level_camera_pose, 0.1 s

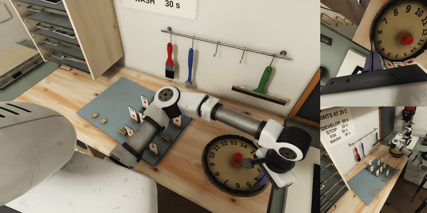R 298 656 260, 0 100 1, -29 -1 96, 2. Base. Camera 844, -4 74 67, 100 5 0
R574664315500600501471499596002 B500500500

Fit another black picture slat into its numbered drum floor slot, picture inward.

R574665315500600501471500596000
